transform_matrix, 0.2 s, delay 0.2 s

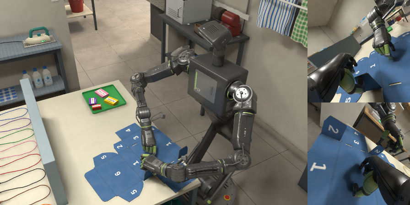R 440 -23 8, 1 0 -100, 36 93 1, 31, tips 13 14 115, 16 77 116, 6 43 73, -9 40 65, -21 39 59. L 556 98 72, 15 -51 -84, -25 80 -54, 25, tips 17 -20 106, 16 -77 107, 6 -44 74, -10 -40 66, -21 -39 60. Base. Camera 1084 893 1180, -47 -65 -60, -81 59 0
right matrix: -0.933 0.361 0.012 0.440 0.361 0.933 0.004 -0.023 -0.010 0.009 -1.000 0.008; gripper: 0.031; thumb: 0.013 0.014 0.115; index: 0.016 0.077 0.116; middle: 0.006 0.043 0.073; ring: -0.009 0.040 0.065; little: -0.021 0.039 0.059
left matrix: -0.955 -0.253 0.154 0.556 -0.297 0.805 -0.514 0.098 0.006 -0.537 -0.844 0.072; gripper: 0.025; thumb: 0.017 -0.020 0.106; index: 0.016 -0.077 0.107; middle: 0.006 -0.044 0.074; ring: -0.010 -0.040 0.066; little: -0.021 -0.039 0.060
base: 0.000 0.000 0.000

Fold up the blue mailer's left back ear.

right matrix: -0.932 0.362 -0.003 0.438 0.362 0.932 -0.003 -0.026 0.002 -0.004 -1.000 -0.007; gripper: 0.039; thumb: 0.016 0.010 0.117; index: 0.015 0.084 0.118; ring: -0.009 0.040 0.064; little: -0.021 0.039 0.058
left matrix: -0.955 -0.253 0.154 0.559 -0.297 0.798 -0.524 0.053 0.010 -0.546 -0.837 0.049; gripper: 0.030; thumb: 0.018 -0.015 0.107; middle: 0.006 -0.043 0.074; little: -0.021 -0.039 0.059
